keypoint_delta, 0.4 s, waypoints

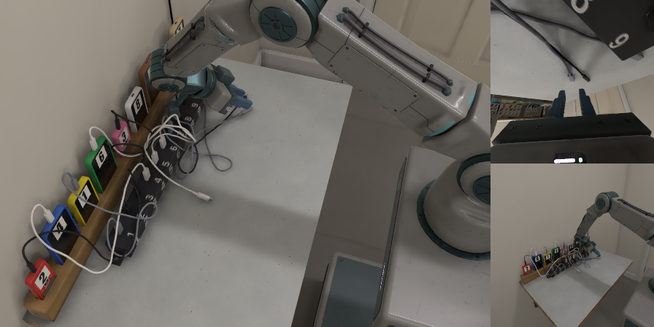R -11 842 784, 63 71 32, -46 0 89, 26. Base. Camera 891, 0 81 58, 100 1 0

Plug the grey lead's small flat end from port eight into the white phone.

R507518492494498523491498509 B500500500
